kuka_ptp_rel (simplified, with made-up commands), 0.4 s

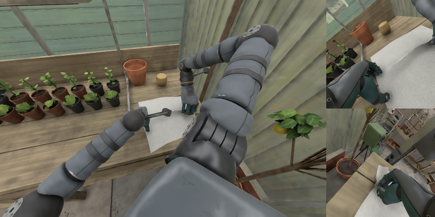R joints 14 113 -53 96 131 -86 -156, 165 -452 19, 0 0 -100, -70 71 0, 0, tips 15 45 121, 20 58 124, 4 58 123, -12 55 122, -27 58 109. L joints 67 -18 -87 87 37 -75 62, 310 -271 16, -4 -7 -100, -71 70 -2, 60, tips 15 -10 124, 21 -84 125, 4 -84 125, -12 -85 122, -28 -87 109. Torso joints 690. Camera 93 -70 466, 33 -55 -77, -85 -52 0

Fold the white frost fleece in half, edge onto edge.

R: PTP_REL {A1 -0.10, A2 -0.24, A3 0.19, A4 -0.39, A5 -0.07, A6 -0.25, A7 -0.06}
L: PTP_REL {A1 -0.57, A2 -0.22, A3 -0.55, A4 -0.83, A5 -0.44, A6 0.71, A7 -0.09}
L: GRIP(59.6)
